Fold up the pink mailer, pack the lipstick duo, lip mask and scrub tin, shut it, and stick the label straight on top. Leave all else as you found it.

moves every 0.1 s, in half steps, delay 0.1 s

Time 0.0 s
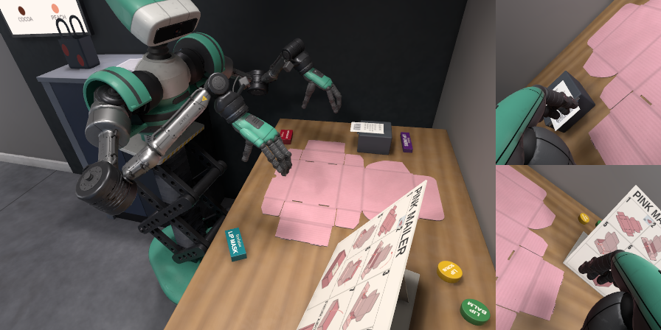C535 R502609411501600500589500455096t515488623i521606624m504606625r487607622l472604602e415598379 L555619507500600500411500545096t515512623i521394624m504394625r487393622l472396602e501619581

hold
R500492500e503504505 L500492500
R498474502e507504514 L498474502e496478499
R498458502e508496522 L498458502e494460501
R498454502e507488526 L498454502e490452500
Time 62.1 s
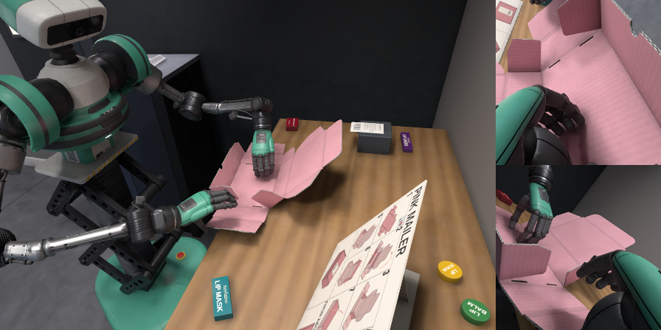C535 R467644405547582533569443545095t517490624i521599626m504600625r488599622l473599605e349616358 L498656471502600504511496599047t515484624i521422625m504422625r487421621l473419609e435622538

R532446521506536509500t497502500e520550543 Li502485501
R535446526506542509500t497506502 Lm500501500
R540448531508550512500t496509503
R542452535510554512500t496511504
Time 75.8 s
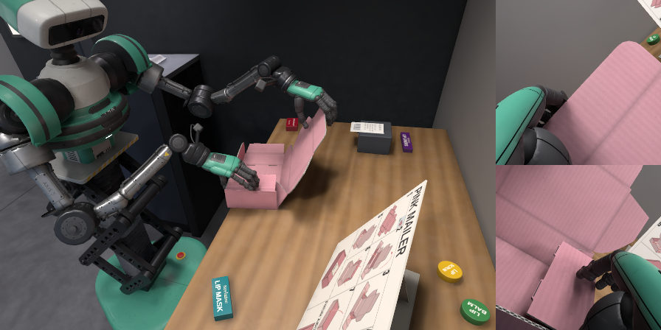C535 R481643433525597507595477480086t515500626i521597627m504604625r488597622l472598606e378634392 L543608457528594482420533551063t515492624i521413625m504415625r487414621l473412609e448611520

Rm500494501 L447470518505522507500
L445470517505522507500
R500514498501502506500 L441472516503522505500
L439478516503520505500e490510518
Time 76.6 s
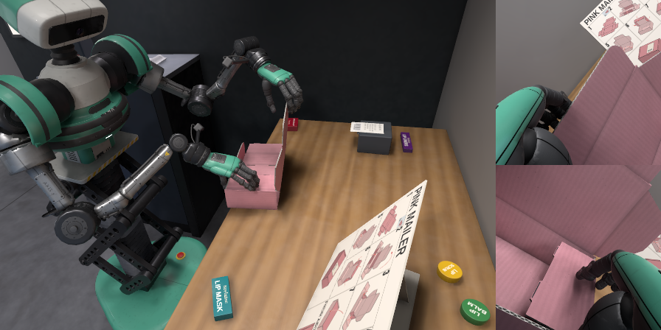C535 R481643433524597507596478481085t515500626i521596627m505604625r488597622l472598606e379634392 L516597464518596480435527571062t515492624i521415625m504415625r487414621l473412609e445614530

R504492503488484536500t500507501i500499500e569458484 L460496508
R501488504488484538500e573448483 L485498503
R501486506488482538500e574440481 L500502500500500502500i500501500
R501486506488484536500t499502500i500503499e567436481
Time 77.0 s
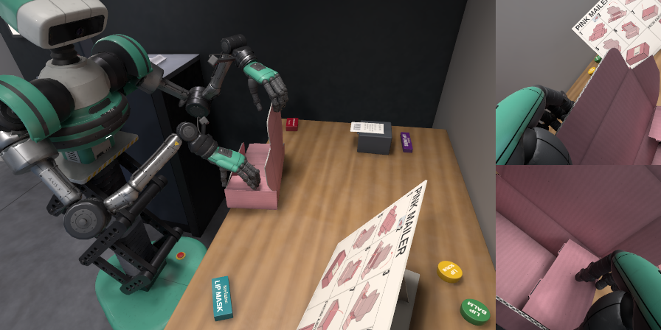C535 R481641433506600502599494490080t516503627i520593628m503603625r488597622l472598606e390626390 L507596466518597481436526573063t515492624i521414625m504415625r487414621l473412609e442616533

R500490502493490525500t499486497i501511497m501500500r500505500l500503498e546456487
Ri501513496 Li501501500
R498500500502498502500i501513496r500503500l500502499
Ri500506498l500501500
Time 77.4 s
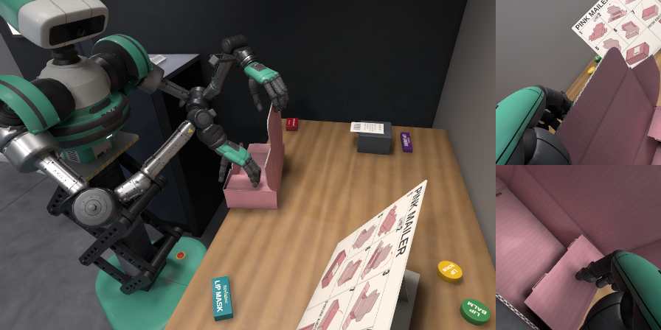C535 R480638434486599495599514498087t515497625i521597627m504601625r488601622l472600604e400617387 L507596466517597481436526572063t515492624i521414625m504415625r487414621l473412609e442616533

R500502500i500502499
R502502500500498500500t500502500i500502499m500497500r500498500l500502499
R505504497500486500500t500508500i500498499m500492500r500492500l500498501
R510504492498472500500t500512500i500494499m500487500r500488500l501493503
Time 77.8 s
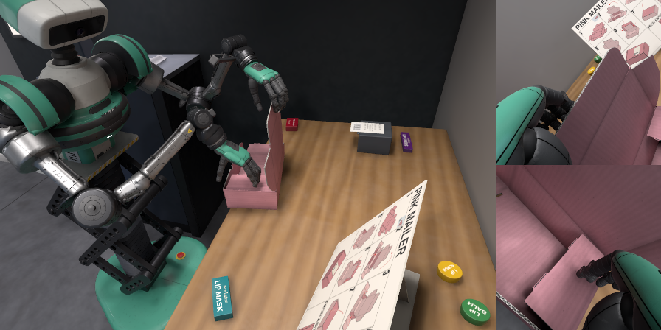C535 R480638434487599495599513499092t515493624i521598626m504601625r488601622l472601604e400617387 L507596466517597481436526572063t515492624i521415625m504415625r487414621l473412609e442616533

R513504488498464500500t500511500m500487501r500488500l501492504
R515502489500464502500t500511500i501490500m500488501r500488500l500493503 Li499501500
R515502489500464502500t500512500i501489500m500488500r500488500l500492502
R514502491500462500500t500511500i500489500m500490500r500490500l500488502
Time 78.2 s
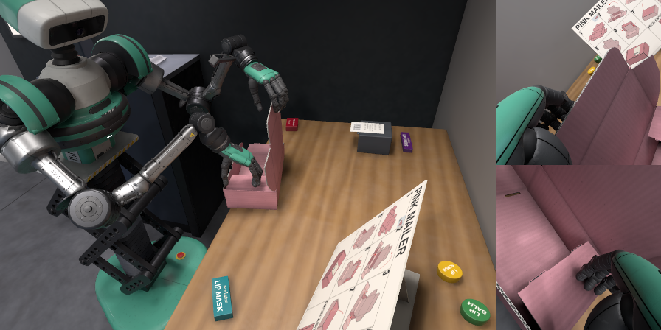C535 R483639432488599491597514521066t515508625i521592626m504586626r488586622l473593608e400616384 L507596466517597481436526572063t515492624i521415625m504415625r487414621l473412609e442616533

R514502493500462498500t500503500i500489500r500495500l500487501
R514502493500462498500t500502500i500494500m500497500r500497500l500495500
R511504494502464498500t500502500i500495500l500497500
R509506494505464497500t500501500i500498500m500499500l500498500 Li500500501
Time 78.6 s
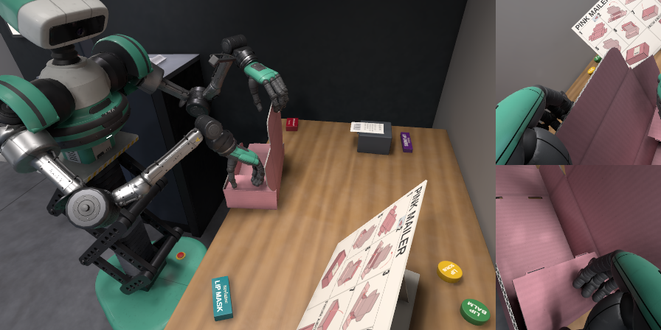C535 R486639430492599488588513547047t515516625i521579626m504576626r488577622l473579610e401613382 L507596466517597481436526572062t515492624i521415625m504415625r487414621l473412609e442616533

R507506495505464497500t501511498i500493499m500496499l500498500
R507504497505464495500t502520495i500489498m500494498 Li501500500
R507504497505464495500t500499500i500498500m500501500
R506506499507464495500
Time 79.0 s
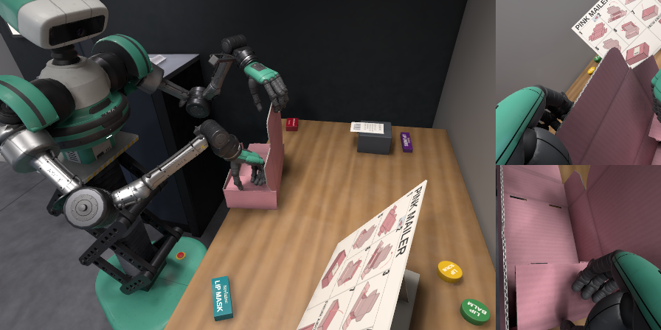C535 R488640430496599489575510565036t516523624i521575625m504573625r488576622l473578609e401612381 L507596466517597481436526572063t515492624i521414626m504415625r487414621l473412609e442616533

R506508499511466494500i500505501
R506508501516468493500i500505501
R506508501520470494500
R506510501522470494500i500503500m500502500
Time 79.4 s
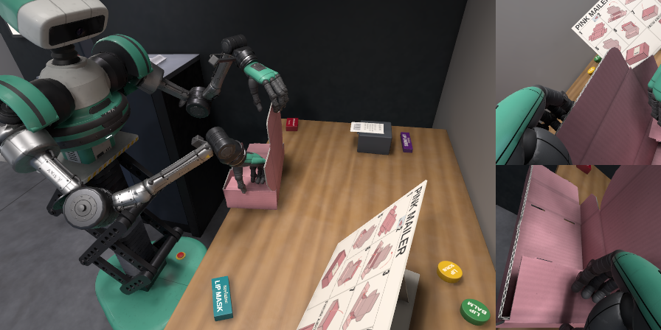C535 R489641430503600496557502582039t515520624i521574625m504574625r488576622l473578609e401612381 L507596466517597481436526572063t515492624i521415626m504415625r487414621l473412609e442616533

R504512501522470494500m500502501
R502514500522470494500i500499500m500503501
R502520498519470498500i500498500 Li499500500
R502526498514472501500
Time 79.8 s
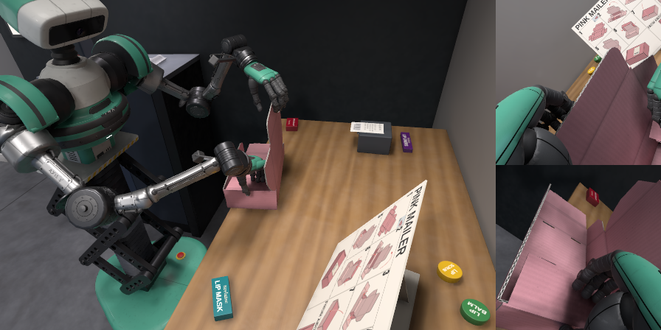C535 R491642430507599514535485593043t515518624i521577625m504575625r488576622l473578609e402613382 L507596466517597481436526572063t515492624i521415626m504415625r487414621l473412609e442616533

R500534500504478503500
R496538501493486503500
R496536501481494504500m501500501
R498532500472500506500 Li501500500
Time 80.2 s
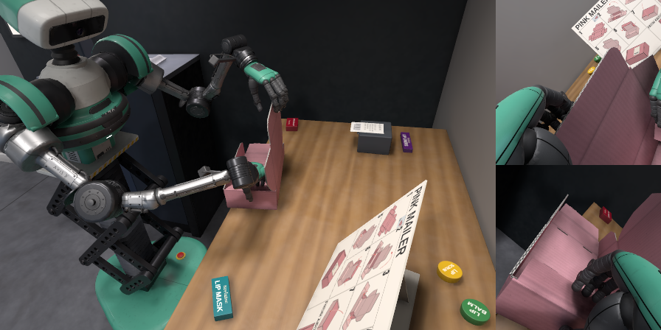C535 R491648430504598519520481596043t515518624i521575625m504577625r488576622l473578609e405611386 L507596466517597481436526572063t515492624i520414626m504415625r487414621l473412609e442616533

R500520500476500505500m500498500
Ri500499500m500498500
hold
hold
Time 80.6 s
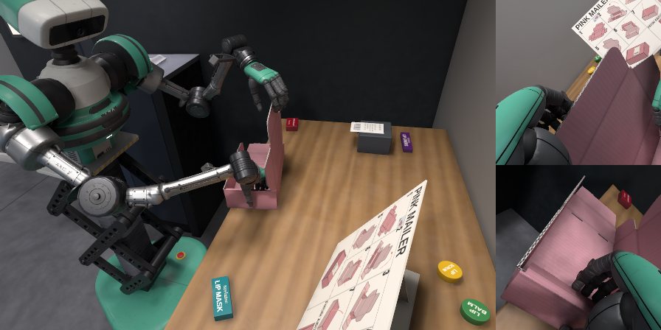C535 R490652430501600505519495598043t515518624i521576625m504576626r488576622l473578609e407610387 L508596466517597481436526572063t515492624i521414626m504415625r487414621l473412609e442616533

R499504496498500500500t500505500r500495500l500496500
R499508494496500501500m500499499
R499510494493498503500r500495500l500496500
R501510494493498503500t500505499i500496499m500497499r500499500l500497500
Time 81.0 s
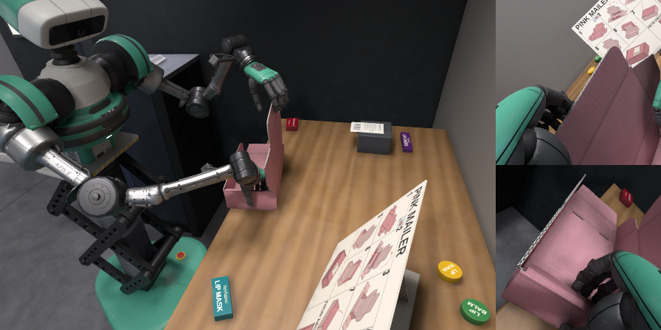C535 R490653429502600504519495598040t515521624i521575625m504576626r488573622l473575609e407610387 L507596466517597481436526572063t515492624i521414625m504415625r487414621l473412609e442616533

R501510494494498501500t500506499m500497500r500499500l500497500
R502510492494498501500i500496500r500499500
R501508494494498501500t500504499i500497500m500498500r500498500l500498500
R501508494494498501500t500505499i500496500m500497500
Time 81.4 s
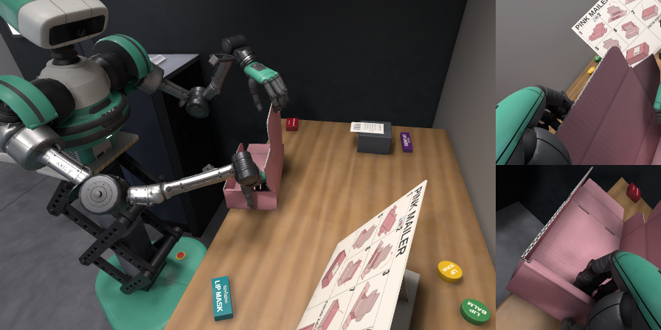C535 R490655428500600499518501598031t515527624i521572625m505573625r488571622l473571609e408609388 L507596466517597481436526572063t515492624i521414625m504415625r487414621l473412609e442616533

R499510494494498501500t500506499i500496500m500497500l500498500
R499510494t500506499i500495499m500497499r500498499
R500508492504500501500t500507499i500494499m500496499l500498500
R500506490511500498500t501508498i500493498m500495499
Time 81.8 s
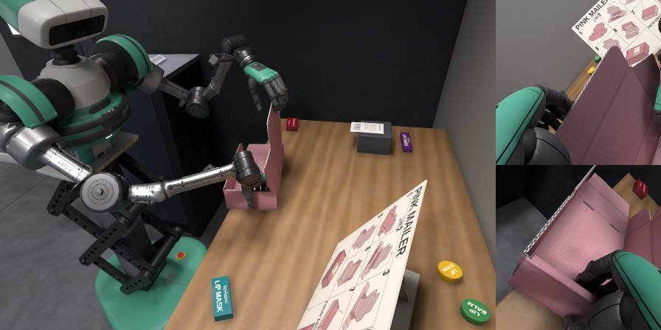C535 R490656427500600496516504599026t515530623i521571625m505571625r488570622l473569609e409608388 L507596466517597481436526572063t515492624i521414625m504415625r487414621l473412609e442616533

R498502489515500497500t501509498i499493499
R498500489517500497500t501510497i499492498l500499500
R500500492519500498500t501511497m500495499
R499498494517500497500t501512497i500491498r500498500l500499500
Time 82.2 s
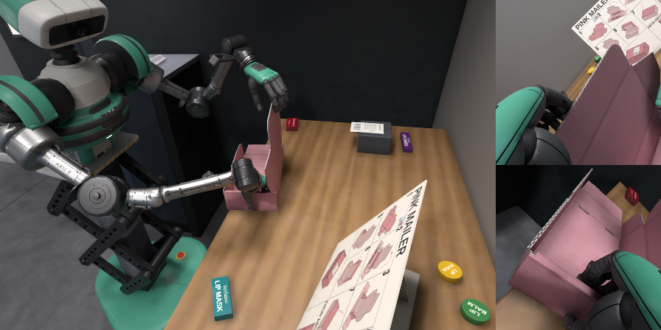C535 R490656425501600505516494599023t515531623i521569625m504570625r488569621l473568609e407609387 L507596466517597481436526573063t515492624i521414625m504415625r487414621l473412609e442616533

R499498496511500498500i500490498m500494498
Rt501513496
Rt501515495i500489497m500493498r500497500l500499500
Li499501500
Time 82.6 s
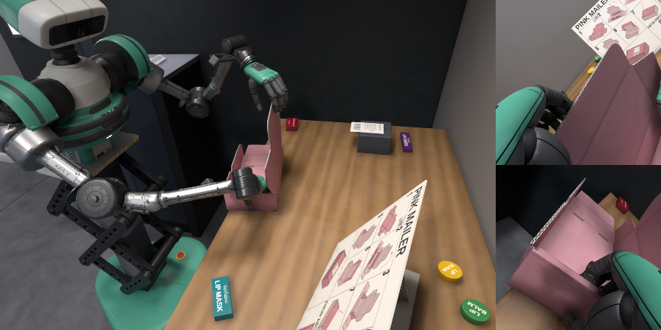C535 R490656425502599513516486598022t515532623i521569625m504569625r488569621l473567610e406610387 L507596466517597481436526573063t515492624i521414625m504415625r487414621l473412609e442616533

Rt501517494i499488497m500493498r500496499l500499500
Rt502518494i499487497m500493498
Rt502519494m500492498
Rt502521493i500486496l500499500
